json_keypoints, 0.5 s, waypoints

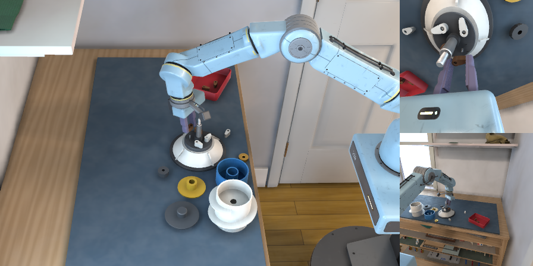R 690 -75 106, -14 11 -99, 61 80 0, 25. Base. Camera 732 1052 1158, -5 -72 -69, -100 4 4
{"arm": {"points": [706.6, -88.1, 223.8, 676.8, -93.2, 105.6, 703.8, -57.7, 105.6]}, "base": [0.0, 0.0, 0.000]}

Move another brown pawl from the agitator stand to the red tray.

{"arm": {"points": [661.9, -282.6, 225.1, 638.5, -280.9, 107.0, 648.5, -263.6, 107.0]}, "base": [-0.1, 0.0, 0.000]}
